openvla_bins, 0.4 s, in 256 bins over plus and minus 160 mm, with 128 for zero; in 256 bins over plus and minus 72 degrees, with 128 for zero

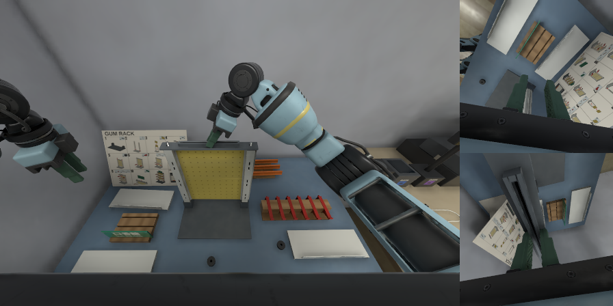R -60 -36 479, -48 64 60, 1 69 -73, 14. L -411 54 416, 1 71 70, -39 -65 66, 28. Base. Head 0 43. Camera 708, 0 -73 -69

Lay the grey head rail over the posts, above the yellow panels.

128 129 129 128 128 128 78 128 128 128 128 128 128 118 128 128 128 128 128
